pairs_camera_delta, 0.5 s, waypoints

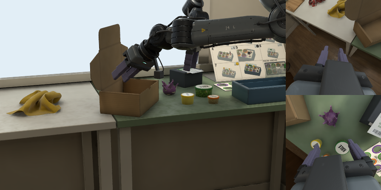R 206 -123 1893, -16 96 24, 35 -17 92, 94. L -73 -63 1429, -65 55 52, 70 16 70, 34. Base. Camera 521, -2 -96 -27

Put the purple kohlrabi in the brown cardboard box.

R: position x=+0 y=+0 z=+1 rotation rx=+0.1 ry=+0.0 rz=-0.1 | L: position x=+1 y=+0 z=+1 rotation rx=+0.0 ry=+0.0 rz=+0.0 | base forward=+89 left=+11 turn_left=-6.5
